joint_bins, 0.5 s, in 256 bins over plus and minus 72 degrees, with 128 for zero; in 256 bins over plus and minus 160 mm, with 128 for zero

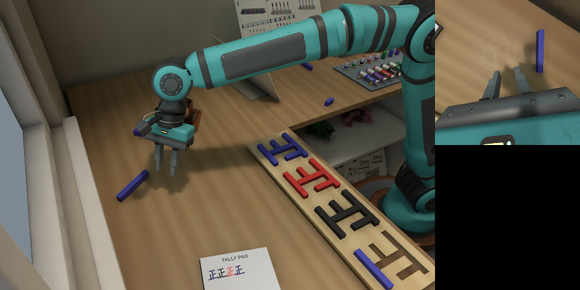R joints -49 20 84 15 67 114, 561 662 86, -7 28 -96, 94 34 3, 30. Base. Camera 92 987 644, 51 -56 -66, -74 -67 -1

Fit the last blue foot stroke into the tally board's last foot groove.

132 138 117 132 127 135 69 128 128 128
